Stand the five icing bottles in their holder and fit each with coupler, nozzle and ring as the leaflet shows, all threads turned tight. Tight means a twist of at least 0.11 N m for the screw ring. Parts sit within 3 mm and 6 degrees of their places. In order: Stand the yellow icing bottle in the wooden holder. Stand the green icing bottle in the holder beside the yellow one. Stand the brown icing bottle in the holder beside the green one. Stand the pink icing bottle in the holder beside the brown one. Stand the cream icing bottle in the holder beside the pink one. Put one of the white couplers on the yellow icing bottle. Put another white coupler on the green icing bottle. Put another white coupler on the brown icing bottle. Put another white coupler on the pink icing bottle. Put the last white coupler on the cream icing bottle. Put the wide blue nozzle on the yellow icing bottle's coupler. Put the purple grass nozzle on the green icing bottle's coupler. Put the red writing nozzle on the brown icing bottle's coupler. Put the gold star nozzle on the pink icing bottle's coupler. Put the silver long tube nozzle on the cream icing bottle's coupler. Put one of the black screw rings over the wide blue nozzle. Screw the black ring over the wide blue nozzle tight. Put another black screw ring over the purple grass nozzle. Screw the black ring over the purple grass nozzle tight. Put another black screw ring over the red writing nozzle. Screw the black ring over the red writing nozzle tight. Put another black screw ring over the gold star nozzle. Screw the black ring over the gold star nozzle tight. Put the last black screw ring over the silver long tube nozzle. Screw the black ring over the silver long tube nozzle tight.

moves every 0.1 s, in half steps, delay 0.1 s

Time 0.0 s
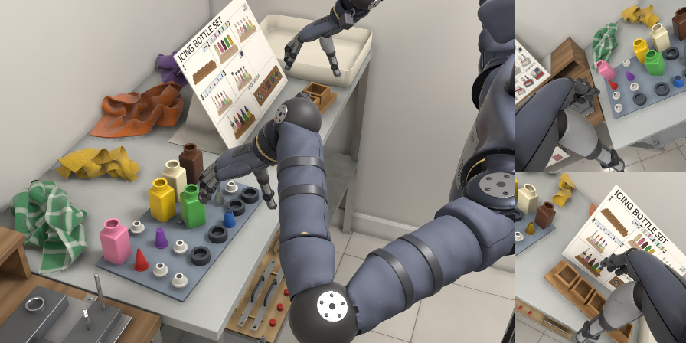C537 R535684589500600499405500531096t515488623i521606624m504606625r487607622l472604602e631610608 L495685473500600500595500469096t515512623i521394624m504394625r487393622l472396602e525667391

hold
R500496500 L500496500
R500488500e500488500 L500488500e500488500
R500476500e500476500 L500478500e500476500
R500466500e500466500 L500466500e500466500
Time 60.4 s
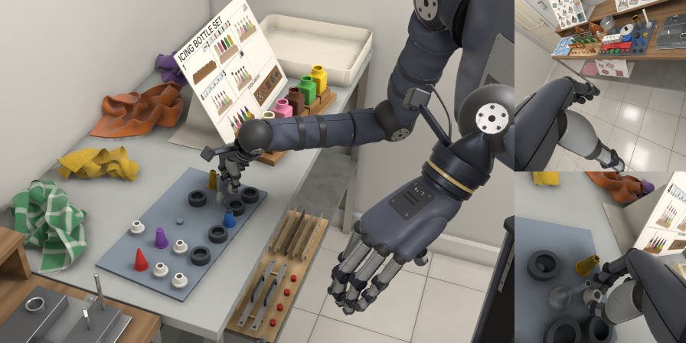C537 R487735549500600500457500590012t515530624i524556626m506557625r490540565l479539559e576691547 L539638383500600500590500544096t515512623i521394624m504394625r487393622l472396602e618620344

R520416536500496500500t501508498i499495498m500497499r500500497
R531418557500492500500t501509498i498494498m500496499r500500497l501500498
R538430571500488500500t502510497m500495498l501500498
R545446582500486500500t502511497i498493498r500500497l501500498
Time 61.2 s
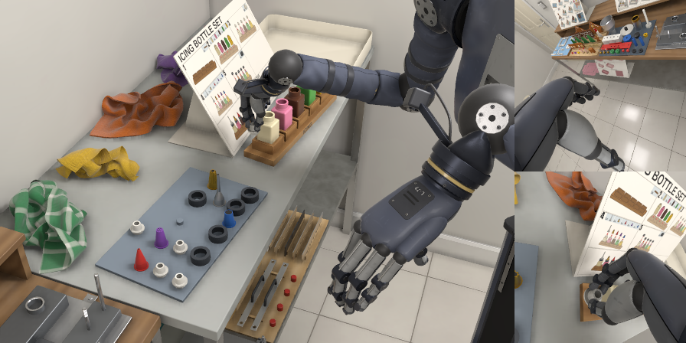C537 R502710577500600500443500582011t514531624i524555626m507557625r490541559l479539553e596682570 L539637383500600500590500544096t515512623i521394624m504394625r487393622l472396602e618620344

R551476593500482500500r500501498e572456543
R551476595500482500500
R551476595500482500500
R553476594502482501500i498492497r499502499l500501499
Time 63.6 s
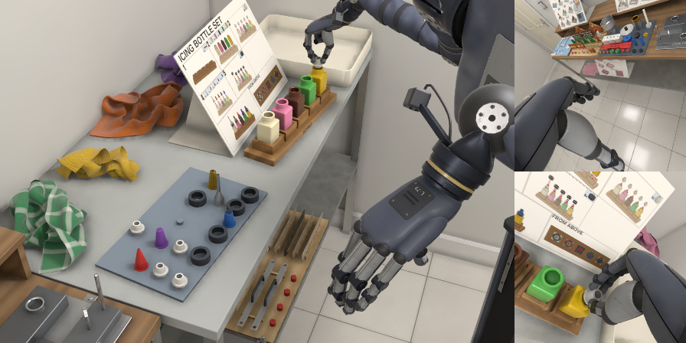C537 R544711652500600500413500550011t515531624i524555626m507557625r490543556l478541551e617665582 L539638383500600500590500544096t515512623i521394624m504394625r487393622l472396602e618620344

R500512500500500500500
hold
Rt502511497i498493497
Rt502512497
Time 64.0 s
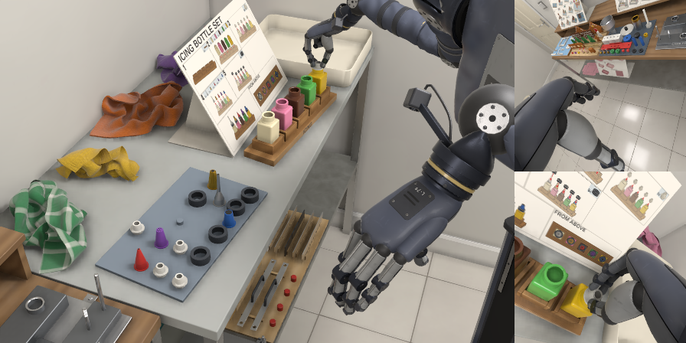C537 R543713652500600500413500549011t515530624i524555626m507557625r490543556l478541551e617666582 L539638382500600500590500544096t515512623i521394624m504394625r487393622l472396602e618620344

hold
Rt502509497i499495498m499497498
R502502501t501503499i500498499m500499499
R502500501t500499500i500501500m500501500
Rt500498500i500502500m501503500
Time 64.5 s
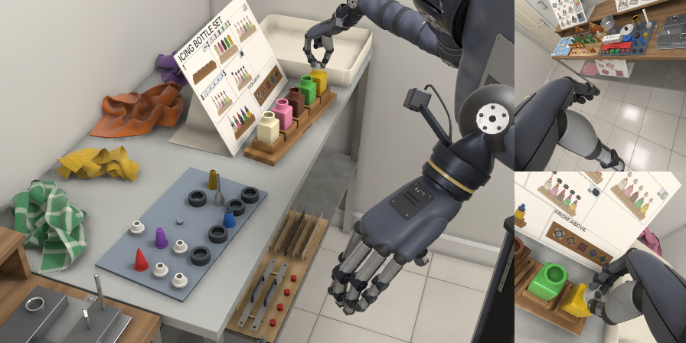C537 R544713652500600500413500549012t515530624i525555625m506557625r490543556l478541551e617666582 L539638382500600500590500544096t515512623i521394624m504394625r487393622l472396602e618620344

R500500500t500497500i500503500m500504500
Rt500496500i500504500m500505500
Rt500491500i499515500m500512501r500498504l500500503
Rt500495500r500499504l500499503
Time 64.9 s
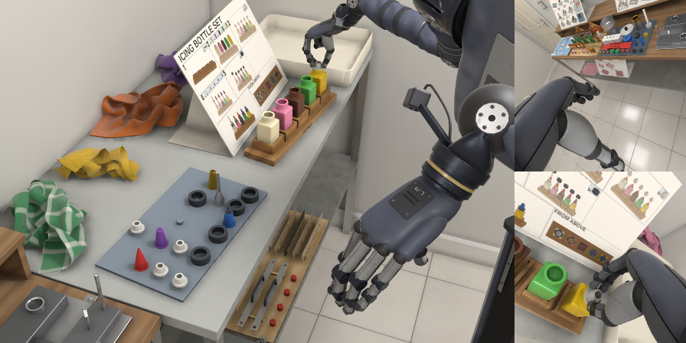C537 R544713652500600500413500549020t515526624i524559625m507562625r490543556l478541551e617666582 L539637383500600500590500544096t515512623i521394624m504394625r487393622l472396602e618620344

R500496500i499510500r500498507l501498506
R498478496i500503500r500500504l501499504
R492458490t500501500r500500504l500500503
R479444473r500500502l500500502
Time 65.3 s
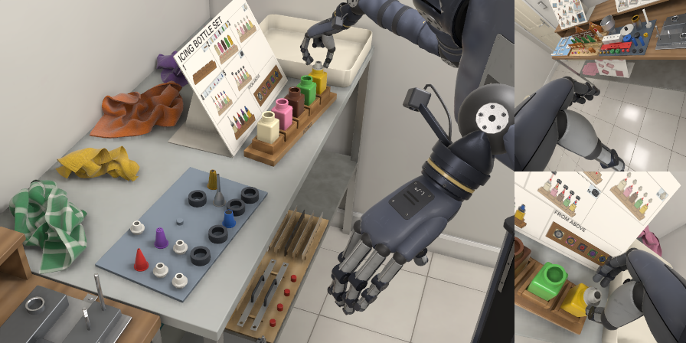C537 R543710652500600500413500549035t515522624i524571626m507571626r490541562l478540557e618665582 L539637383500600500590500544096t515512623i521394624m504394625r487393622l472396602e618620344

R462442451r500500502
R446458431500498500500
R437480419r500500501l501500501
R433498414r500499501
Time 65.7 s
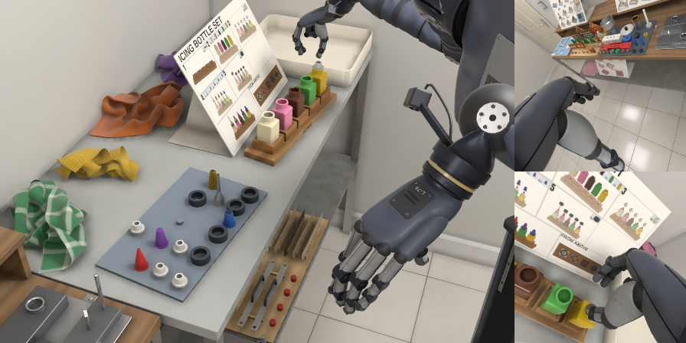C537 R534700640500600500413500549034t515522624i524571626m507571626r490541565l478540558e617665582 L539637383500600500590500544096t515512623i521394624m504394625r487393622l472396602e618620344

R432508413500498500500
R432510413r500499501
R433512411497498501500
R433512411497496501500l500499501
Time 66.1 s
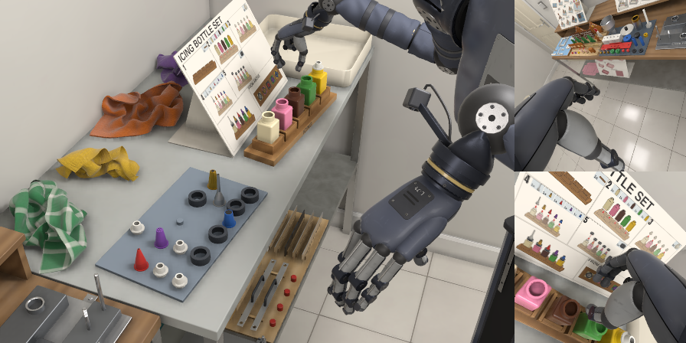C537 R519702621500600500412500548034t515522624i524571626m507571626r490540566l479540559e611671579 L539637383500600500590500544096t515512623i521394624m504394625r487393622l472396602e618620344

R432512413500496500500
R432512413
R433512414500498500500
R433512414
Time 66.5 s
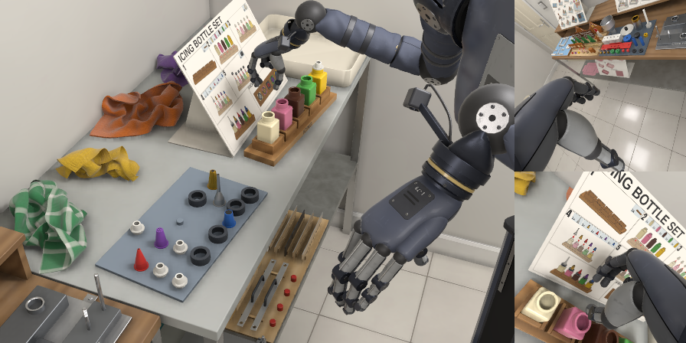C537 R504704602500600500411500546034t515522624i524571626m507571626r490540566l478539560e601676576 L539637383500600500590500544096t515512623i521394624m504394625r487393622l472396602e618620344

R432512413500496500500
R433514411
R434514412
R432512413499498502500
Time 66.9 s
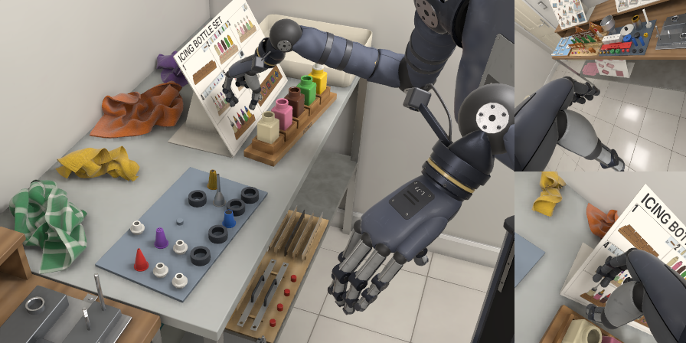C537 R489707583501600500410500545034t515522624i524571626m507571626r490540566l478539560e587681572 L539637383500600500590500544096t515512623i521394624m504394625r487393622l472396602e618620344

R432512413499496502500
R434512412
R434512412500498500500
R434512412500496500500
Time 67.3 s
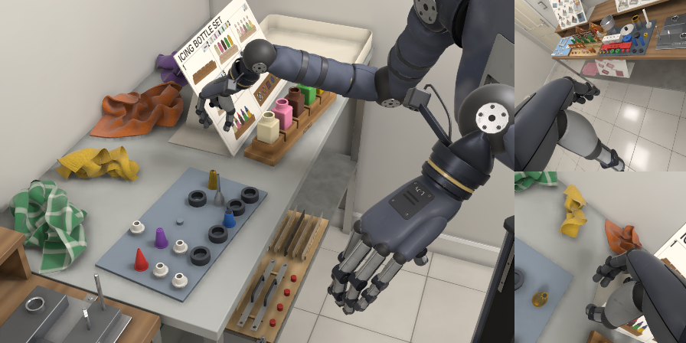C537 R475710564500600500410500543034t515522624i524571626m507571626r490540566l478539560e572684564 L539637383500600500590500544096t515512623i521394624m504394625r487393622l472396602e618620344

R432512413
R432512413
R434512412499498502500
R434514412499496502500
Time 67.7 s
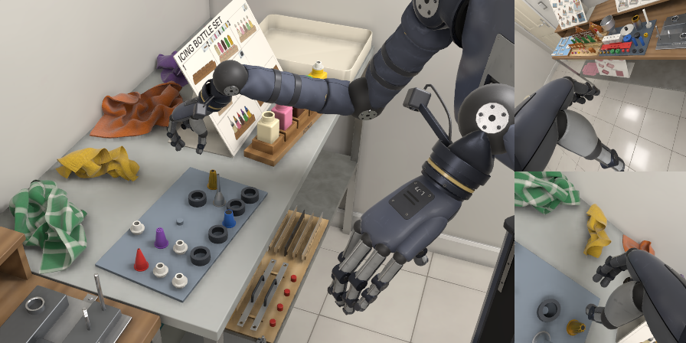C537 R460713545500600500409500541034t515522624i524571626m507571626r490540566l478539560e556684551 L539638383500600500590500544096t515512623i521394624m504394625r487393622l472396602e618620344

R434514412
R433520414500498500500
R437528416500498500500
R441544424
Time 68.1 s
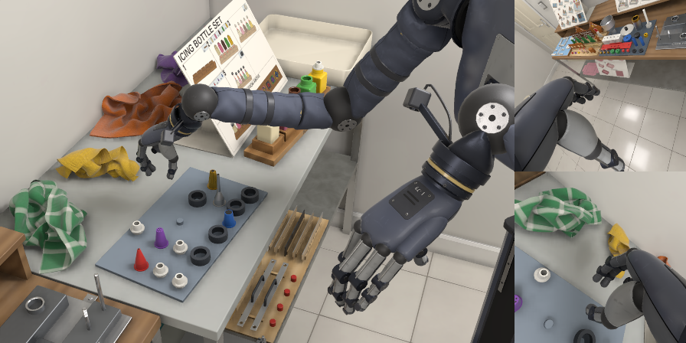C537 R445717526501600500408500539034t515522624i524571626m507571626r490540566l478539560e543680537 L539637383500600500590500544096t515512623i521394624m504394625r487393622l472396602e618620344

R451558434499498502500
R468562457
R487556480
R498536496
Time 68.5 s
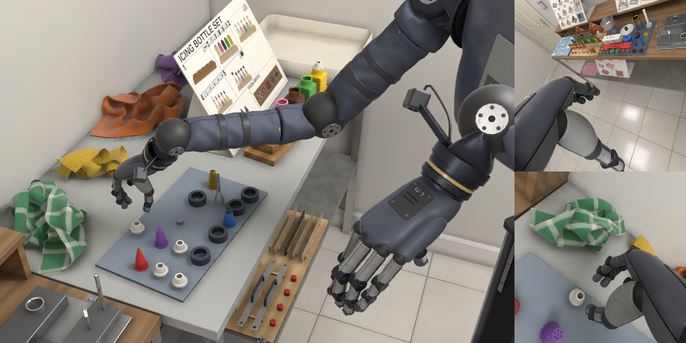C537 R436728513500600500408500538034t515522624i524571626m507571626r490540566l478539560e536676527 L539638382500600500590500544096t515512623i521394624m504394625r487393622l472396602e618620344

hold
hold
R502500501
R500502500t500503500i500496500m500496500
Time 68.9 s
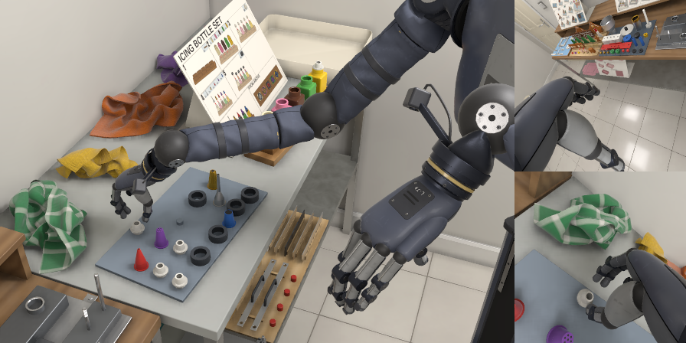C537 R436731513500600500408500538034t515522624i524571626m507571626r490540566l478539560e536676527 L539637383500600500590500544096t515512623i521394624m504394625r487393622l472396602e618620344

R499514502t500505500i500494500m500494500
R501526503t500505500i500494500
R501530503t500505500i500494500m500494500
R499526502t500504500i500494500m500494500
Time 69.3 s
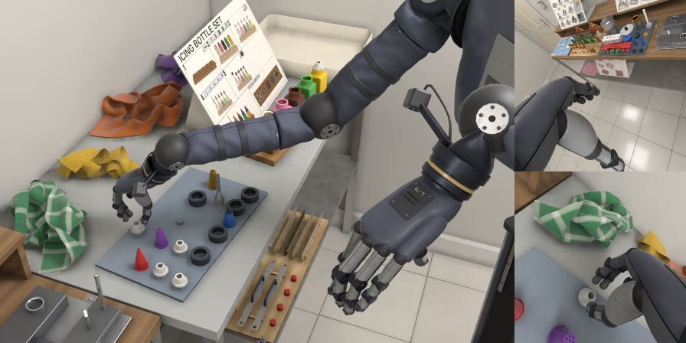C537 R436735514500600500408500538024t515527624i524566626m507566626r490540566l478539560e536676526 L539638383500600500590500544096t515512623i521394624m504394625r487393622l472396602e618620344

R500518500t500504500i500494500m500494500
R501510498t500504500i500494500m500494500
R500506500t500505500i500494500
Rt500500499m500500499
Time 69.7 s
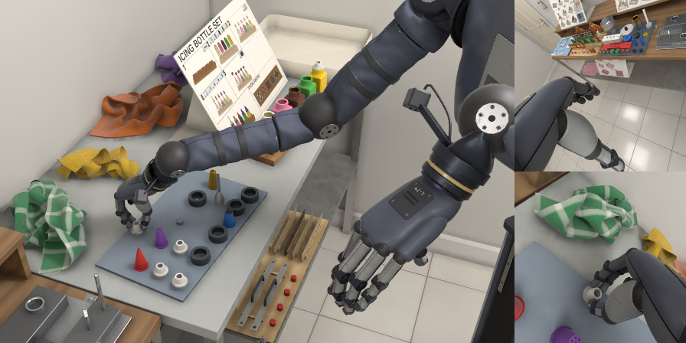C537 R435738514500600500408500538015t515530625i524559626m507560626r490540566l478539560e535675526 L539637383500600500590500544096t515512623i521394624m504394625r487393622l472396602e618620344

R503506499t500505499i499498499m499497499l501500499
Rt501510497i499496498m499496498r500500498l501501498
R502502501t501514496i498494497m499494498r500500497l501500497
R509486508m500496498l501500497
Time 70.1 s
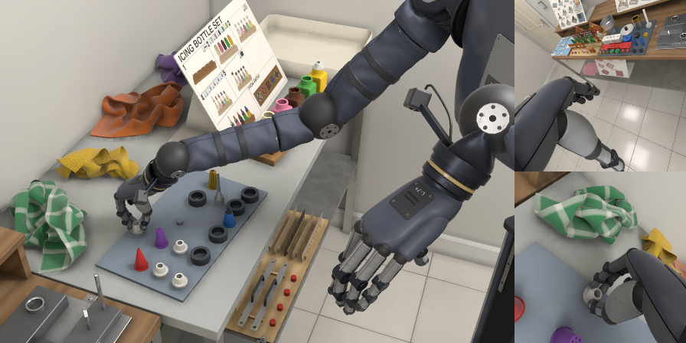C537 R435738514500600500408500538012t515531624i524559626m506557625r490540565l479539559e535676526 L539638383500600500590500544096t515512623i521394624m504394625r487393622l472396602e618620344

R516466519i498492497r500500497l501500497
R533454542500502500500t502511497m500496498r500500497
R550450564l500500498
R562458578r500500497l500500498
